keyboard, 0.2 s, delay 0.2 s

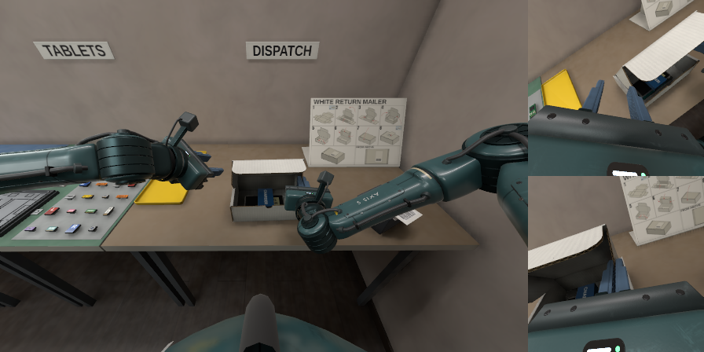R 113 337 408, 4 18 98, 100 5 -5, 2. L -134 256 375, 31 56 77, 69 43 -59, 42. Base. Head -1 38. Camera 1289, 0 61 79, 100 0 0

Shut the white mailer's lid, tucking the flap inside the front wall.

R> z2 L> d19 r14 w6 k5 e11 j10
